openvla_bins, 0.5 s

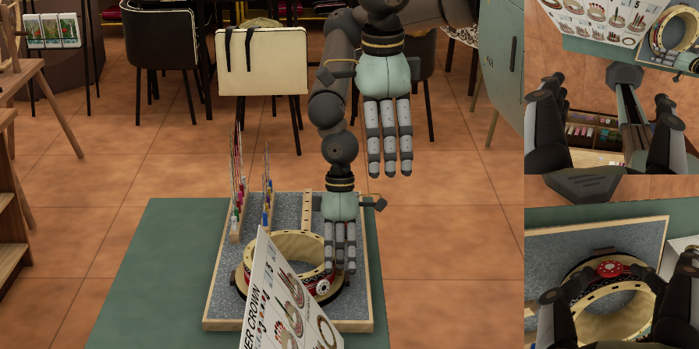R 163 173 1550, 2 98 21, -9 21 -97, 53, tips 0 -36 145, 23 98 133, 0 34 146, -23 98 133. L 177 -45 1111, 5 89 45, -5 -45 89, 126, tips 0 76 145, 23 -74 147, 0 -74 147, -23 -74 147. Base. Camera 1727, -5 -89 -45

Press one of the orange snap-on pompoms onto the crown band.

130 78 117 135 83 104 102 128 128 128 128 129 127 128 128 128 128 129 127 128 128 128 128 128 128 255 128 128 128 128 128 128 128 128 128 128 128 128 128 128 128
